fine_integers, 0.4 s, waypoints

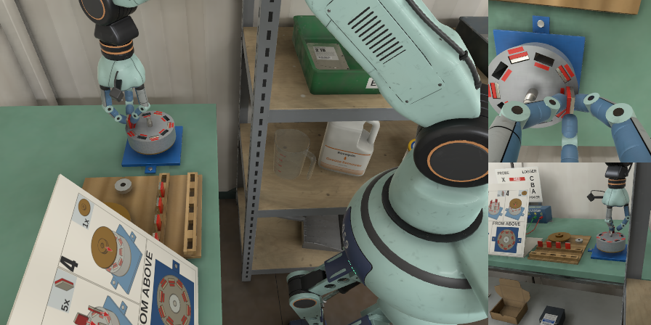R 522 -267 82, 5 3 -100, 90 -44 4, 11, tips 0 -10 146, 8 6 147, -17 10 146. Base. Camera 336 367 584, -8 -69 -72, -100 8 4
52231,-26696,8233,26574,16647,935,1079,0,-1043,14630,838,645,14739,-1654,970,14634,0,0,0

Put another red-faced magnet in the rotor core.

52238,-26700,7606,26535,16620,822,0,0,-283,14241,-50,-368,14088,-1689,991,14637,-50,-14,-1
